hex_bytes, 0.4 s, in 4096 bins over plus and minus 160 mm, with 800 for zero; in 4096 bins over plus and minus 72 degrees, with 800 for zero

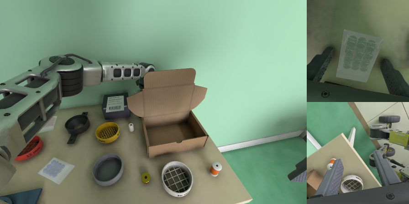R 256 247 74, 1 100 0, -15 0 -99, 52. L -22 421 472, 4 99 -12, 95 0 30, 82. Base. Head 20 37. Camera 437, 0 60 80, 100 0 0

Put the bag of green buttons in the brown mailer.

80080080080080080086F8038018018008008009E3800800800800800
